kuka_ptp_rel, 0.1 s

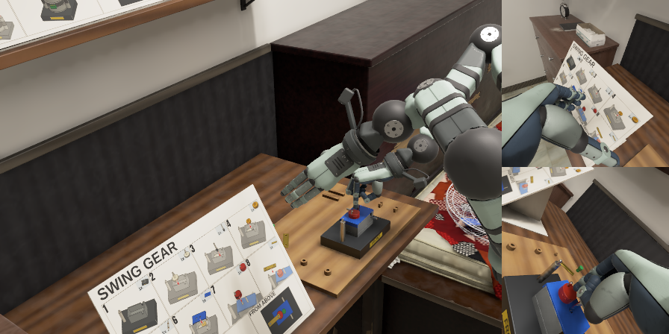R joints 135 34 35 133 10 35 -40, 473 -65 114, 27 25 -93, 83 43 35, 0, tips 18 37 68, 14 40 104, 5 37 63, -8 34 56. L joints 170 40 55 127 81 -10 77, 454 235 342, 65 -37 -66, -30 -93 23, 81, tips 13 10 103, 18 -89 104, 3 -89 105, -11 -90 102. Torso joints 646. Base. Camera 17 1098 882, 48 -74 -47, -86 -51 -7

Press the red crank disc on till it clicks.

R: PTP_REL {A1 -0.37, A2 -0.07, A3 -0.07, A4 0.16, A5 -0.27, A6 0.49, A7 -0.26}
